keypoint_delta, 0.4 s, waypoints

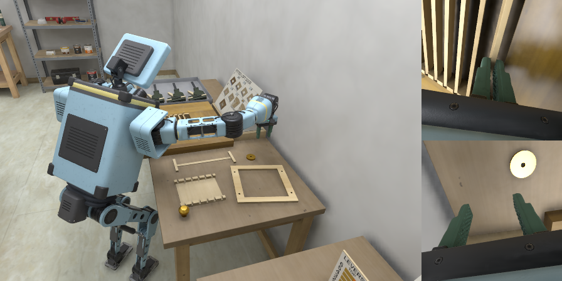R 321 784 1283, -1 100 1, -94 -1 -34, 58. L -297 842 1508, 48 87 14, -83 50 -24, 6. Base. Camera 1712, 2 54 84, 100 -4 0

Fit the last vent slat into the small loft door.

R499499501500500500501501498 L505509500506497504496503501 B500500500
